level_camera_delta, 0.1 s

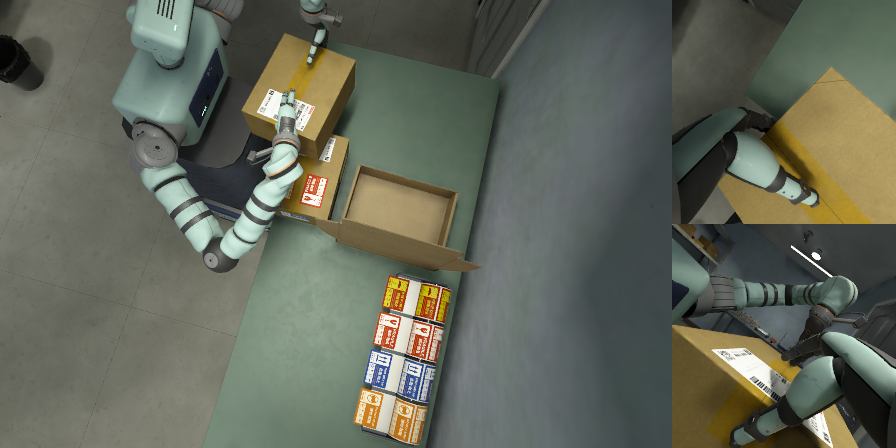R -133 952 490, -9 80 60, 20 -58 79, 81, tips 22 -16 101, 18 83 106, 3 87 105. L -60 949 643, -26 75 -60, -29 -66 -70, 81, tips 13 -1 106, 18 -98 100, 4 -100 102. Base. Camera 1270, -1 98 20, 100 1 0

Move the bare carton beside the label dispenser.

R501500504501500499492t491513503i500500500m500500500 L497499496498500501490t500500499i500514506m500514504 B499491502
